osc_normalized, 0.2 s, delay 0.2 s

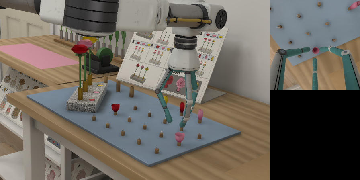R 524 -497 83, 0 0 -100, 55 -84 0, 35, tips 0 -24 200, 21 12 200, -21 12 199. Base. Camera -320 -1257 515, 64 71 -30, 76 -65 5

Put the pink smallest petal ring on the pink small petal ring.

[0.000, 0.000, 0.000, 0.000, 0.000, 0.000, 0.59, 0.000, 0.000, 0.000, 0.000, 0.000, 0.000, 0.000, 0.000, 0.000, 0.000, 0.000, 0.000]
